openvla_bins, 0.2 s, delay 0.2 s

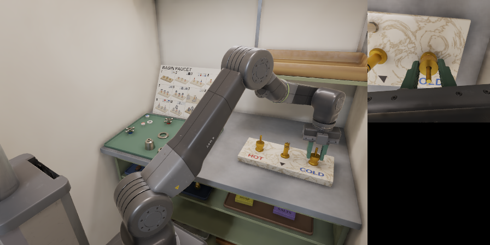R 494 125 867, 6 88 46, 93 12 -35, 33. Camera 609, -6 -88 -47

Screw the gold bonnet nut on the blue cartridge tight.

128 128 128 128 128 128 99
